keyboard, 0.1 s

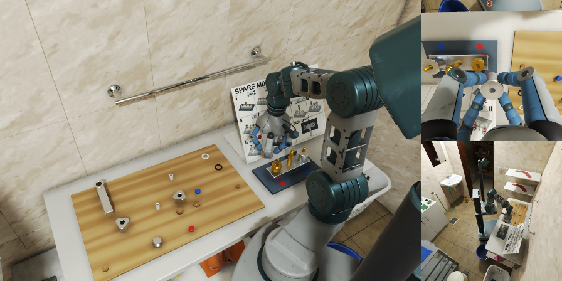R 213 760 812, 0 100 0, -96 0 27, 36, tips 0 -26 157, 28 0 157, 0 29 157, -28 0 157. Base. Camera 916, 1 67 74, 100 -2 0

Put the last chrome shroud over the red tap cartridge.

> d12 f2 w1 x15
